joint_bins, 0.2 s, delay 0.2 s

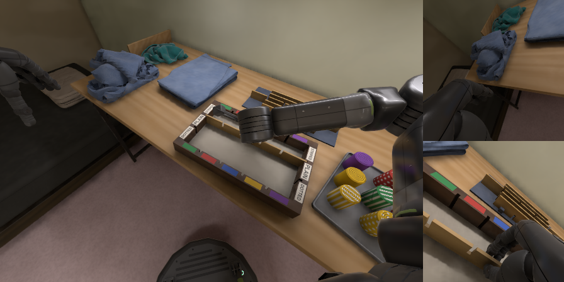R joints 107 47 -108 128 51 -102 124, 465 -233 38, 9 -7 -99, 72 -68 11, 2, tips 15 38 124, 23 55 126, 7 55 125, -10 43 56, -22 42 51. L joints 99 61 -56 113 74 -97 46, 496 285 237, 0 0 -100, -100 0 0, 96, tips 15 12 123, 21 -106 124, 4 -106 125, -13 -107 122, -28 -104 102. Torso joints 182. Base. Head -11 43. Camera 154 -15 466, 59 -14 -79, -19 -98 3

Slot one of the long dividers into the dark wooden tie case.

128 128 128 128 128 128 128 24 128 127 128 128 129 128 128 129 128 128 128 128 128 128 128 128 128 128 128 128 128 128 255 128 128 128 128 128 128 128 128 128 128 128 128 128 128 128 128 128 128 128 128 128
